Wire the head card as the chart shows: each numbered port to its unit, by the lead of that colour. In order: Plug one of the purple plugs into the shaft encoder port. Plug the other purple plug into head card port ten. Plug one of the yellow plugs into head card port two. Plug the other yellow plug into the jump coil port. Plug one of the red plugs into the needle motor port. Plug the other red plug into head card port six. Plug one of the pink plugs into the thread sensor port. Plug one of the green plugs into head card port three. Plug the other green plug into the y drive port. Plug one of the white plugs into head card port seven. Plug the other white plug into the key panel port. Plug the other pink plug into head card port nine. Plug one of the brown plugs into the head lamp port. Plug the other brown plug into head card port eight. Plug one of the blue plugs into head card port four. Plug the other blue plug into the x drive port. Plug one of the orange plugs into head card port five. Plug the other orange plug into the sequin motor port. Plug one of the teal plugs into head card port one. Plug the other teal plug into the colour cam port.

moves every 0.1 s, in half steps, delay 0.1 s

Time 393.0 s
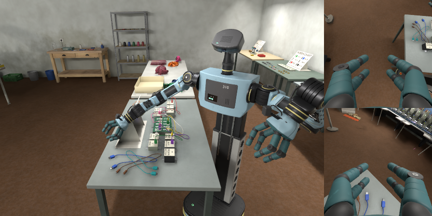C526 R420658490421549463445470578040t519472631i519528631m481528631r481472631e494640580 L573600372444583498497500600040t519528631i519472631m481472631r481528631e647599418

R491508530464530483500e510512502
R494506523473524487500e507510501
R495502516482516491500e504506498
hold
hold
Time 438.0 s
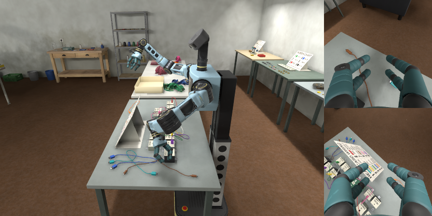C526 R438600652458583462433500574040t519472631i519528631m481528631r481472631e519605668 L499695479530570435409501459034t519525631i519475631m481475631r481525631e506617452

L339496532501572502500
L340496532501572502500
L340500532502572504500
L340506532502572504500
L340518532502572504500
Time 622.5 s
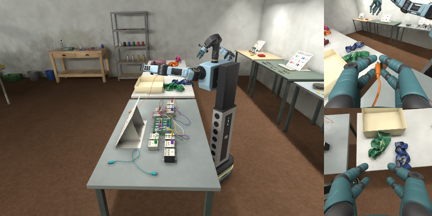C526 R613620854444583507513500599040t519472631i519528631m481528631r481472631e689611800 L496634755575532558560505420003t519510631i519490631m481488632r481512632e504609663

L433382483540490508500r500478490
L434384485545484508500m500521490r500478489
L435386484549474508500
L435388484555464505500r500477489
L444392484555456501500m500522489r500477488
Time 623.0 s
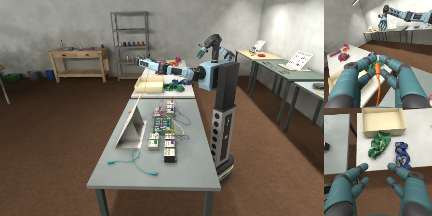C526 R613620854444583507512500599040t519472631i519528631m481528631r481472631e689611800 L482610752568518571565529430003t519510631i519490631m481488632r481512632e504607665

L455394483555450496500e505508419
L469400484552444491500r500476488
L480404488550440487500m500523489
L494410492544438484500m500523488r500476487
L502412495537436481500m500524488r500475487
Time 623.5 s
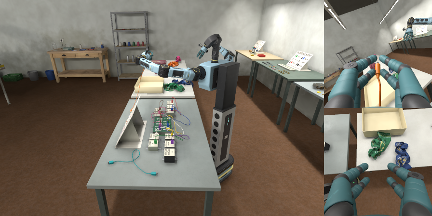C526 R613620854444583507512500599040t519472631i519528631m481528631r481472631e689611800 L472588750539487591584547471003t519510631i519490631m481488632r481512632e506609648

L508416498531432477500
L511420499523432475500m500524487
L513434500512440476500m500525487r500474486
L513448500503454480500
L512458501499466485500
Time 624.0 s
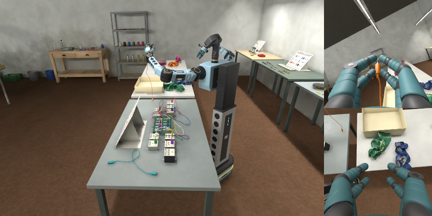C526 R613620854444583507512500599040t519472631i519528631m481528631r481472631e689611800 L471570750492466594592534520003t519510631i519490631m481488632r481512632e510614635

L507452496500470487500m500526486r500473485
L505450497497470486500e512444498
L506434499487466480500e521416505
L508418503475462470500m500527486r500472485e530388518
L513394504467464463500m500527485r500472484e541364535
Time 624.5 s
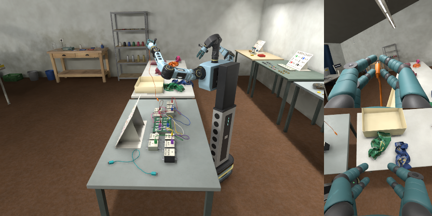C526 R613620854444583507512500599040t519472631i519528631m481528631r481472631e689611800 L472561751467469589588524541003t519510631i519490631m481488632r481512632e512605633

L520374503468470456500e544368554
L529362503476484454500m500528485r500471484e536390574
L537362506485496454500e526414588
L554372508492510459500m500528484r500471483e516438591
L570390509496516466500m500529484e510454585
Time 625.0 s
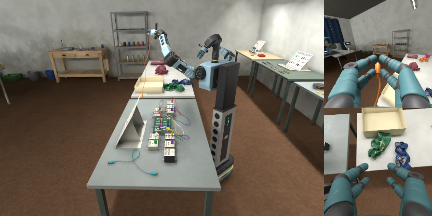C526 R613620854444583507513500599040t519472631i519528631m481528631r481472631e689611800 L474537751446499584584508554003t519510631i519490631m481488632r481512632e520581644

L579424508495518482500r500470483e505476561
L577458505495514496500r500470482e501490536
L555482501497510504500m500530483
L529494499
Lr500469482
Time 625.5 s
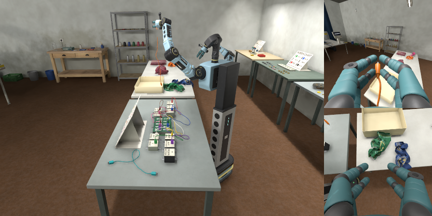C526 R613620855444583507513500599040t519472631i519528631m481528631r481472631e689611800 L488522754455509589589499545003t519510631i519490631m481488632r481512632e521575655

Lm500531482r500469481
hold
Lr500468481
Lm500532482
Lm500532481r500468480
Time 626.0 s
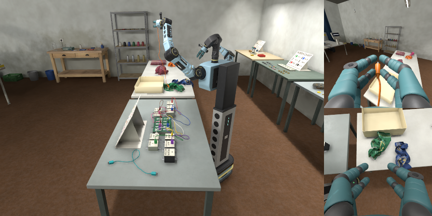C526 R613620854444583507512500599040t519472631i519528631m481528631r481472631e689611800 L489522754456509589590500544003t519510631i519490631m481488632r481512632e521576655

L502498495
Lr500467480
Lm500533481
L503500496m500533480r500467479
hold
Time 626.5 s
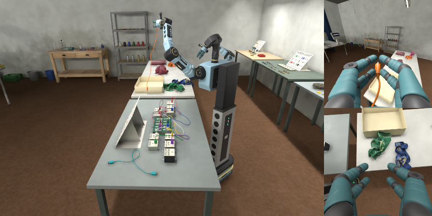C526 R613620854444583507512500599040t519472631i519528631m481528631r481472631e689611800 L489522753456508589590500544003t519510631i519490631m481488632r481512632e521576655

Lr500466479
Lm500534479
Lr500466478
B500500501
Lm500535478 B499503505
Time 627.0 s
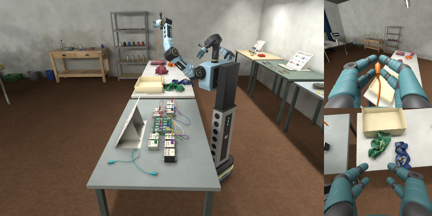C526 R613620854444583507512500599040t519472631i519528631m481528631r481472631e689611800 L489522753456508589590500544003t519510631i519490631m481488632r481512632e521576655

Lr500465477 B497507512
B494512521
B491517530
Lm500535477 B489521538
Lm500536477r500464476 B487525545
